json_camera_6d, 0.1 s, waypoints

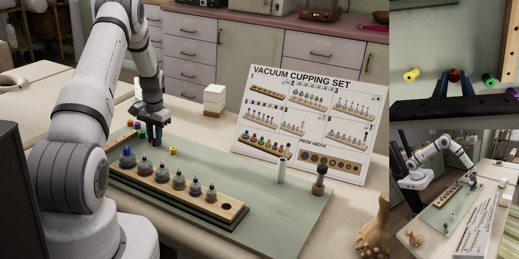R -137 36 1301, -1 87 49, -83 -27 48, 24. Base. Camera 698, 1 -88 -48
{"arm": {"position": [-0.137, 0.036, 1.301], "rotation": [-0.551, 0.403, -0.730, -0.834, -0.273, 0.479], "gripper": 0.024}, "base": [0.000, 0.000, 0.000]}

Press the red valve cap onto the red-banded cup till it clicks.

{"arm": {"position": [-0.137, 0.036, 1.301], "rotation": [-0.547, 0.399, -0.736, -0.837, -0.270, 0.476], "gripper": 0.000}, "base": [0.000, 0.000, 0.000]}
